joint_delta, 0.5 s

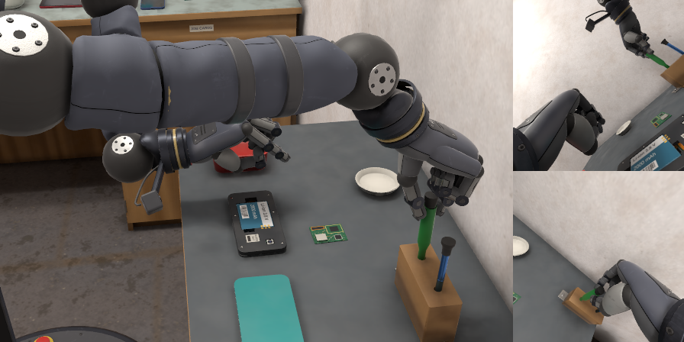R joints 53 38 -65 72 52 -45 16, 665 -230 1018, 2 0 -100, 95 31 2, 2, tips 15 35 124, 16 59 125, 6 45 63, -10 42 56, -22 42 51. L joints 21 -2 -86 60 -75 -90 107, 485 -37 961, 84 25 -49, -51 3 -86, 0, tips 21 -44 80, 18 -48 125, 6 -43 74, -10 -40 67, -22 -39 60. Torso joints 924. Base. Camera 509 -868 1489, -6 83 -56, 100 7 -1

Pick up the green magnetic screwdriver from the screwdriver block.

R528518493533514470514498t503526488i505475488m500500500r500500500l500500500 L500500500499500500500500t500500499i500500500m500500500r500500500l500500500 B500500500
